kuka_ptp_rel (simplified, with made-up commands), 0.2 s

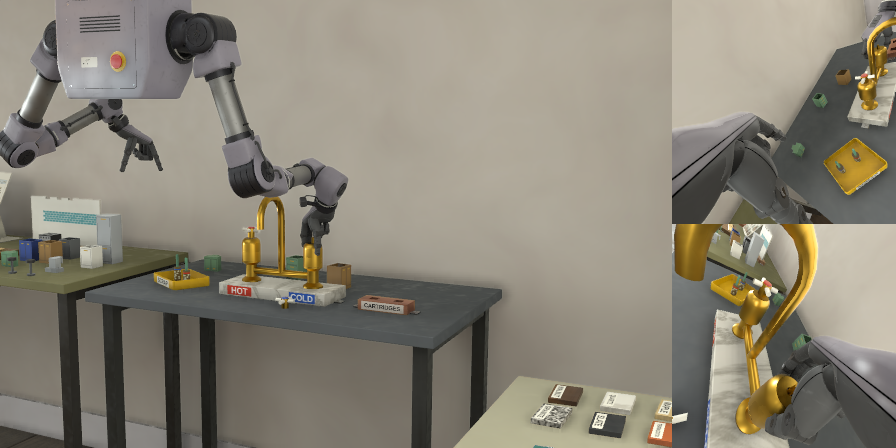R joints -1 16 94 45 -70 -54, 434 -285 147, 0 0 -100, 64 77 0, 46, tips 13 14 124, 23 75 126, 5 76 125, -12 42 56, -27 39 52. L joints -6 36 132 45 -80 -5, 414 304 358, 0 0 -100, -85 53 0, 71, tips 15 12 123, 26 -105 125, 5 -44 74, -11 -40 66, -27 -38 59. Torso joints 713. Base. Camera -1670 -1419 561, 88 44 -14, 45 -89 0

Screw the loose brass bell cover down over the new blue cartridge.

R: GRIP(31.5)
R: SET_little({little_x -0.3, little_y 1.1, little_z -1.6})
